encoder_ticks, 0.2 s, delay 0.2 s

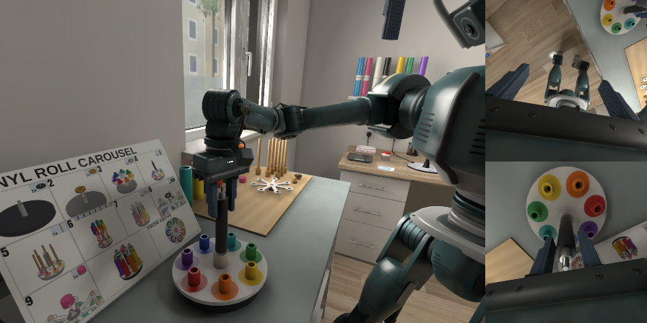R joints 78 18 -66 64 -110 103 106, 579 -125 179, 0 0 -100, 90 43 0, 36. L joints 153 21 -121 80 -34 100 -132, 401 115 503, 0 0 -100, 0 -100 0, 110. Torso joints 429. Base. Camera 699 343 426, -31 -91 -29, -95 32 4
2932,2248,1302,2772,797,3217,3251,36,3786,2284,667,2959,1658,3185,541,110,429,0,0,2048

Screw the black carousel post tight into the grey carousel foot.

2956,2253,1255,2763,840,3197,2701,36,3787,2284,667,2959,1658,3185,541,110,429,0,0,2048
